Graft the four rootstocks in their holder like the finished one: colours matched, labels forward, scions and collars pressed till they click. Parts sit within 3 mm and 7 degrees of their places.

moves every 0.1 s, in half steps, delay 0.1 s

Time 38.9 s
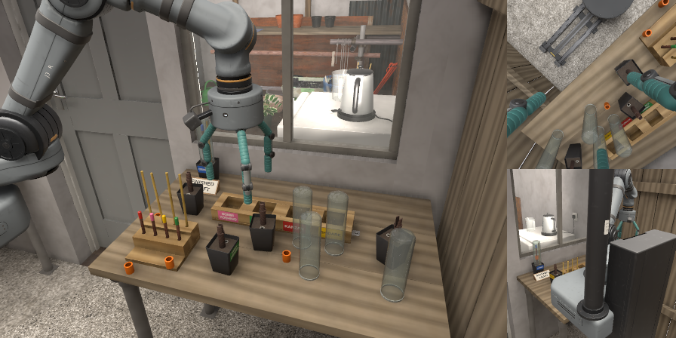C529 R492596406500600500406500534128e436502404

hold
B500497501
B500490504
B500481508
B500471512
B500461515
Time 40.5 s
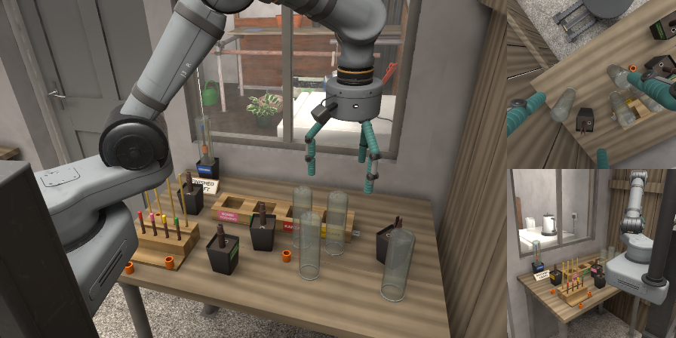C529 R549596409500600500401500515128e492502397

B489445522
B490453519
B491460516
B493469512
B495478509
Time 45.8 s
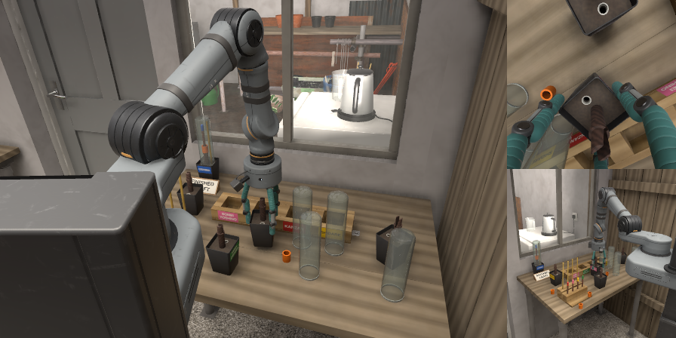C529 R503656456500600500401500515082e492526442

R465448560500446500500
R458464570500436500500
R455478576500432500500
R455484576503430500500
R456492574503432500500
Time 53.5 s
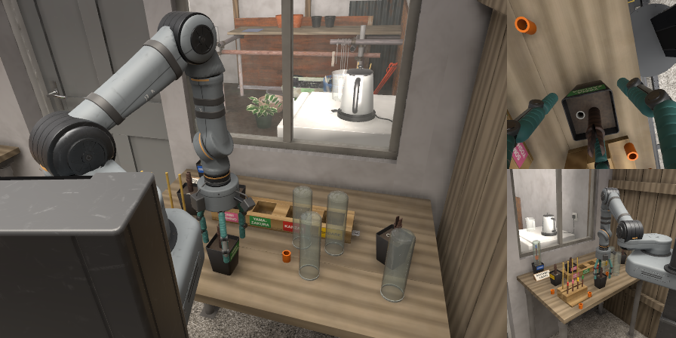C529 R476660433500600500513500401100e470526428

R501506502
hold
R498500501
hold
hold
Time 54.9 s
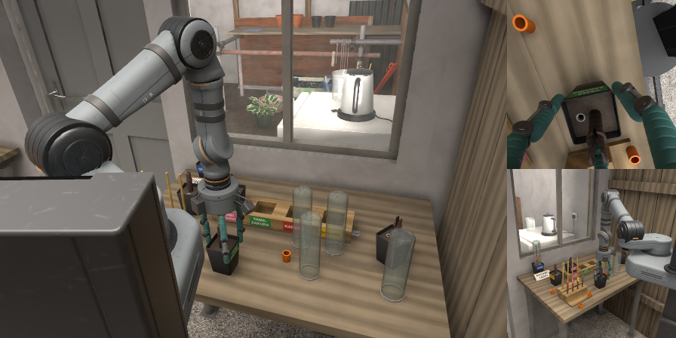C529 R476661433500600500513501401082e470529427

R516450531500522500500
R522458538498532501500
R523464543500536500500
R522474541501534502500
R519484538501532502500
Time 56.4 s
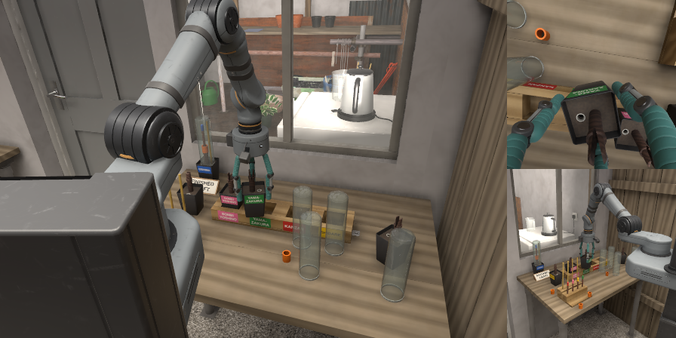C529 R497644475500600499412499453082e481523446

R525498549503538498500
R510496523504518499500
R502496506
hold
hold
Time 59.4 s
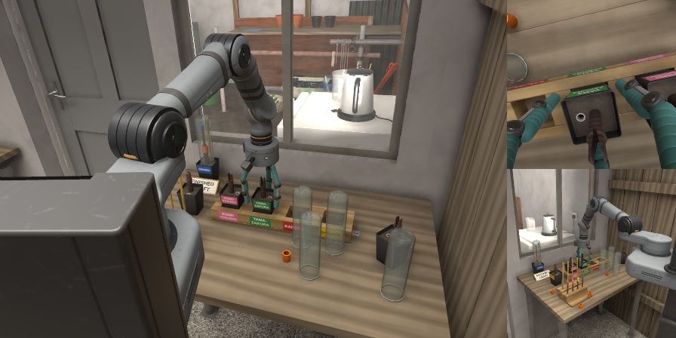C529 R504659486500600500402500481094e486540452

R500494500
R500474500
R498450501500500500506
R490428503500504500500
R475418507500510500500
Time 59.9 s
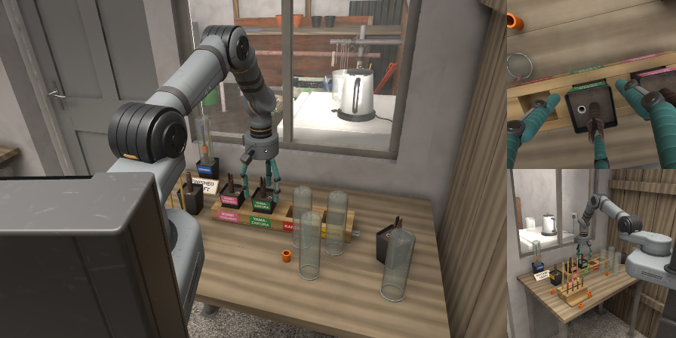C529 R503652486500600500402500481095e485536451

R454424513499520498500
R436440519499530498500
R417458527498538501500
R401474532498544501500
R393490535500548500500
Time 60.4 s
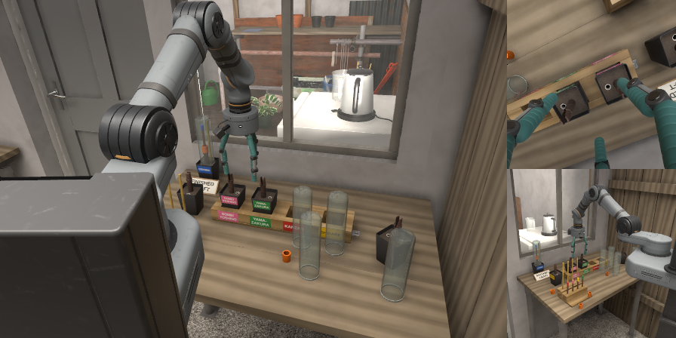C529 R487635492500600500400500507100e473524449

R389500536500552500500
R390506535500552500500
R389510536500550500500
R390512535501550502500
R398510531503548500500
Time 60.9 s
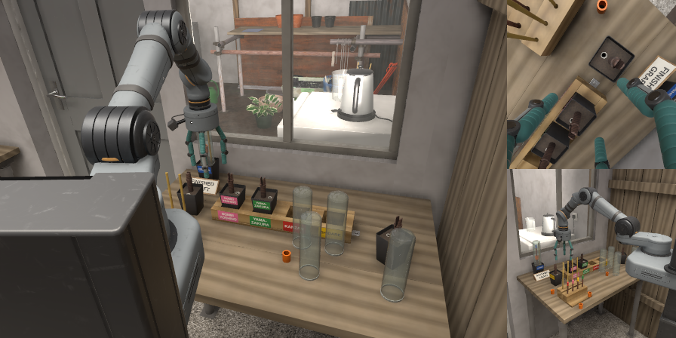C529 R457636501500600499415501552100e452527453

R420508524503536500500
R448506518501524502500
R477502510
hold
R502500499500500500500
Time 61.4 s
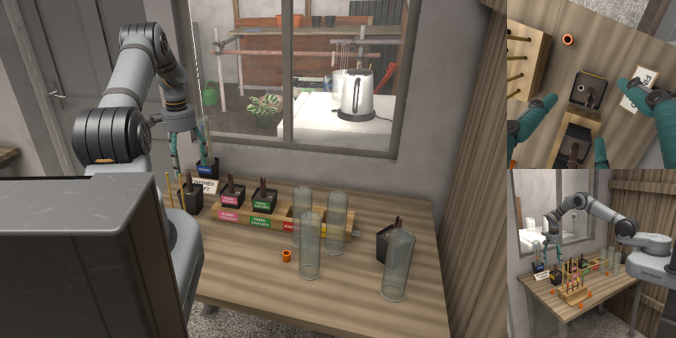C529 R442637506500600500430500572100e440533456

hold
hold
R501518502
R501538502
R503556500
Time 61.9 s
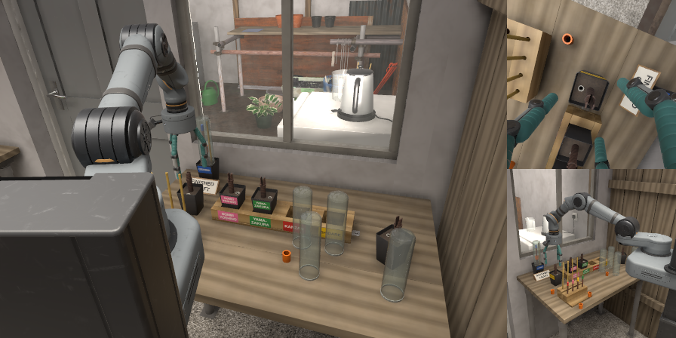C529 R442640506500600499430501572100e440534456

R502566503
R501572502
R500568500
R500554500
R498536501503498500478
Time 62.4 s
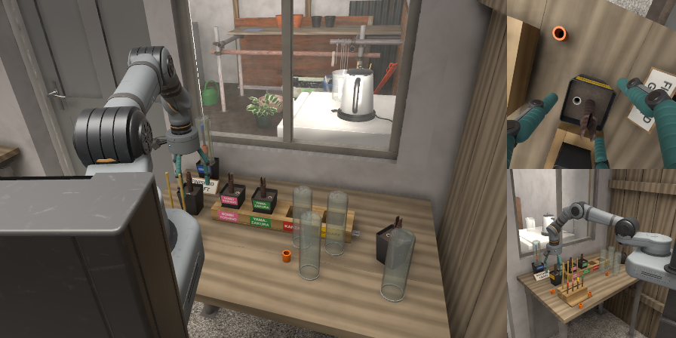C529 R442658506500600499430501572100e441546460

R498518501
R500506500500500500500
hold
hold
hold
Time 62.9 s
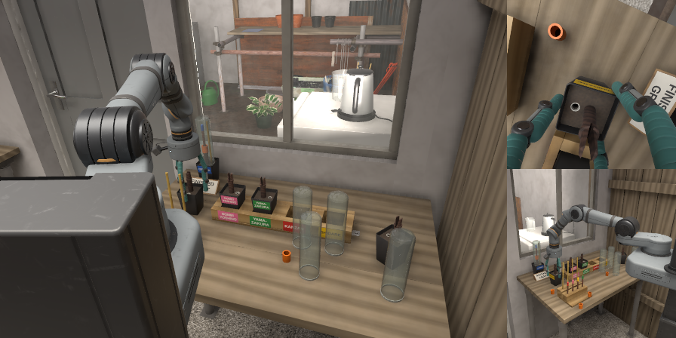C529 R442661506500600500430500571082e441550461

R500470500
R502438499
R504406499
R508388497500496500500
R519388492500492500500
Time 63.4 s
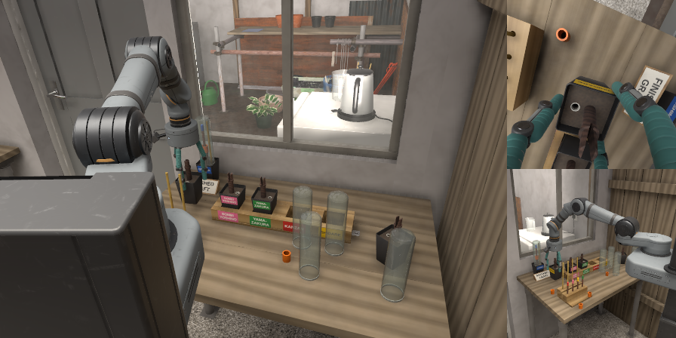C529 R443647506500600500429500571082e441541459

R536398487498488501500
R555410483497480500500
R570422479499474498500
R582436475500470500500
R592450469498466501500
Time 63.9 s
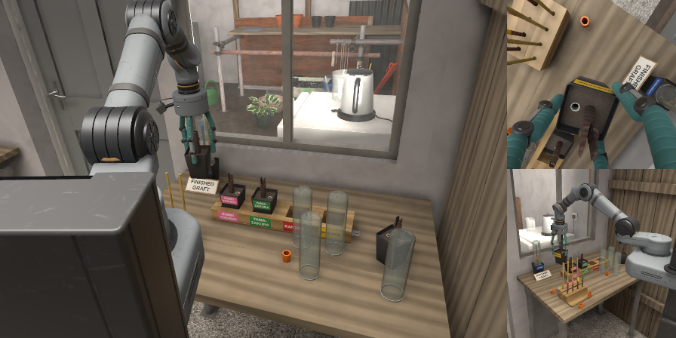C529 R456622502500600501418500557082e448522451

R605462466497460500500
R614472465499458498500
R616484463500456500500
R617490462500456500500
R617496462499456498500
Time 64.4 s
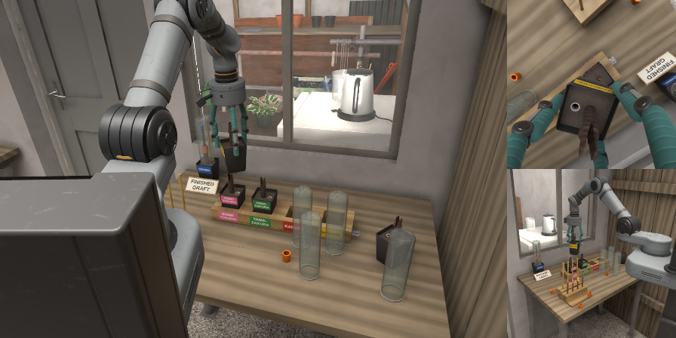C529 R485615492500600500402500522082e466513443

R616500463499456498500
R616506463499454498500
R617508462499454498500
R617510462500456500500
R616516463500458500500
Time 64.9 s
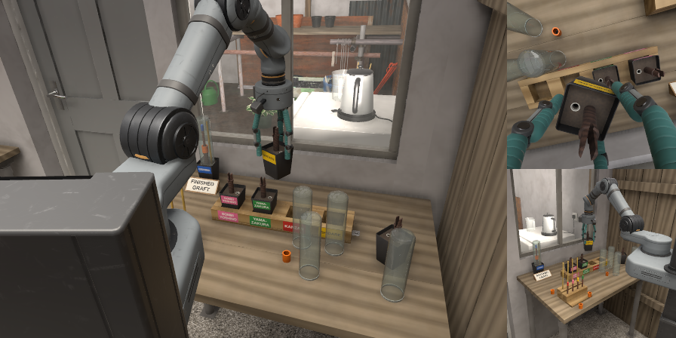C529 R517616482500600500402500480082e487514438

R611526464500458497500
R607538465500458497500
R598548470502462499500
R584558475500468500500
R564570481500474497500
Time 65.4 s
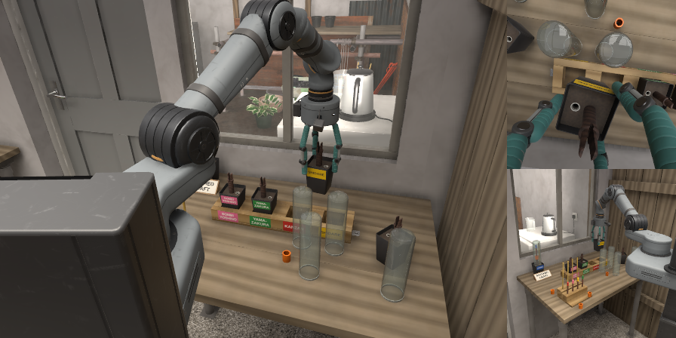C529 R545626473500600500416500445082e509523434

R546578484500482497500
R524568492502490499500
R510552497502496499500
R501528502
hold
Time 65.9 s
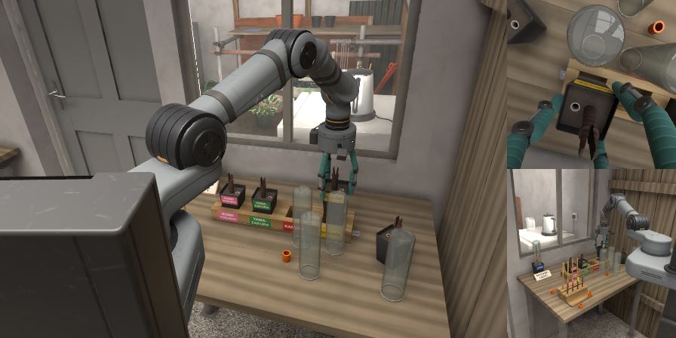C529 R554644470501600500424501436082e519537434

R498498501
hold
R500500500500498500500
R499514498498498501500
R496530498
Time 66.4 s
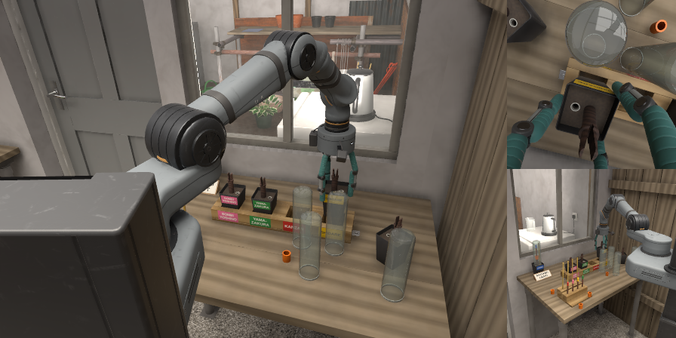C529 R554645470501600500424501435082e519538434

R499542498
R500544500
R500542500
R501536502
R504526502
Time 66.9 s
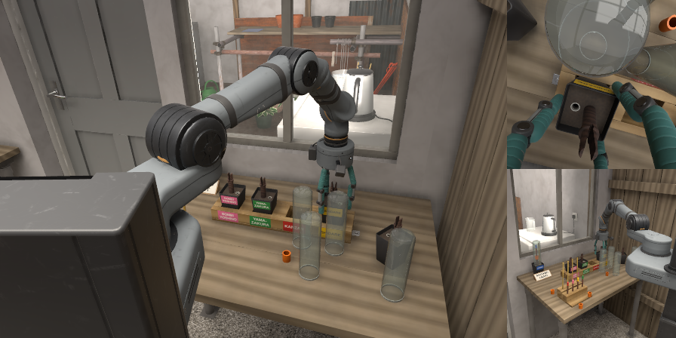C529 R554656470500600500424500435082e520547436

R504514502
R503504500
hold
hold
R500500500
hold
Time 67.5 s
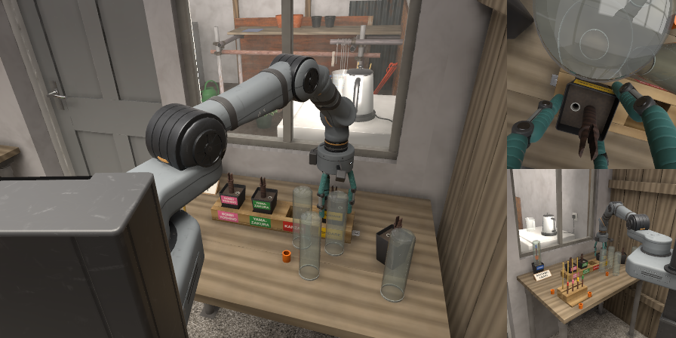C529 R554659470500600500424500435082e521550436

hold
hold
R500498500
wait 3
R500500500500500500512
hold
hold
